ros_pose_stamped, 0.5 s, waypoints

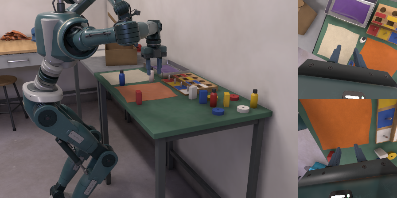R 368 -305 899, 0 0 -100, 100 -7 0, 41. L 380 -44 995, 40 28 -87, 13 -96 -24, 39. Base. Camera -304 -1641 1305, 41 85 -34, 90 -44 -1
right_pose: {position: {x: 0.3682, y: -0.3048, z: 0.8991}, orientation: {x: 0.730, y: 0.683, z: -0.001, w: 0.001}}
right_gripper: {position: 0.0407}
left_pose: {position: {x: 0.3798, y: -0.0440, z: 0.9952}, orientation: {x: -0.967, y: -0.039, z: -0.212, w: 0.134}}
left_gripper: {position: 0.0391}
base: {forward: 0.0000, left: 0.0000, turn_left: 0.000}

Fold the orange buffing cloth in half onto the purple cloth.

right_pose: {position: {x: 0.3620, y: -0.3129, z: 0.8910}, orientation: {x: 0.732, y: 0.682, z: -0.001, w: 0.001}}
left_pose: {position: {x: 0.3790, y: -0.0744, z: 0.9597}, orientation: {x: -0.954, y: 0.239, z: -0.153, w: 0.096}}
base: {forward: 0.0001, left: 0.0002, turn_left: 0.001}
